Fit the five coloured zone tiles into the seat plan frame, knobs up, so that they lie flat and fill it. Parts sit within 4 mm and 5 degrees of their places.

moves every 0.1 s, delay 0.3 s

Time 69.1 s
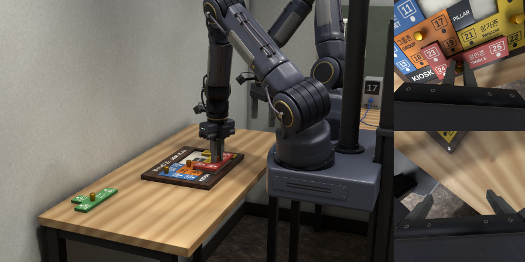C517 R557631712500600500461500592110e602509712 L516651668500600500579500561015e518528624

hold
L500500498
L500502498
L500504498
L500504499
L500505500
L501505500
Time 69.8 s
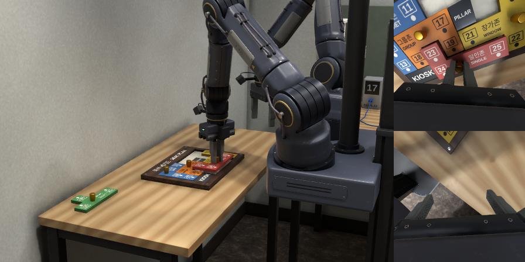C517 R557631712500600500461500592110e602509712 L515652668500600500579500561015e518528624

L501505499
L500503498
L500502498
hold
hold
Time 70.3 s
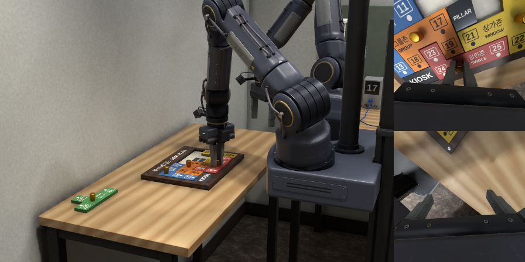C517 R557631712500600500461500592110e602509712 L515654668500600500579500561015e518530626

L500499499
hold
hold
hold
L501500499500500500515
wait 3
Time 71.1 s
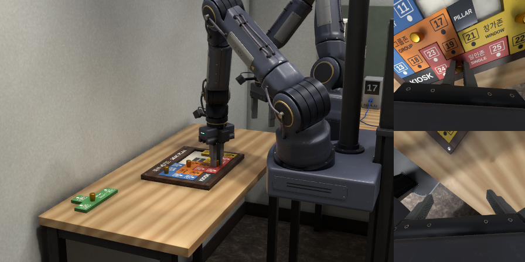C517 R557631712500600500461500592110e602509712 L515655668500600500579500561015e518530626

hold
L500499499
L500497499
L501493499
L500489498
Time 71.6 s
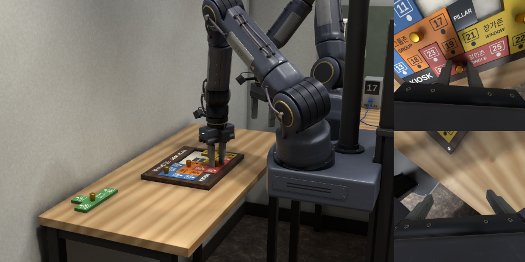C517 R557631712500600500461500592110e602509712 L515655668500600500579500561030e518530626

L499483498
L493482494500497500500
L482487486500491500500
L468495476500486500500
L456499467500482500500
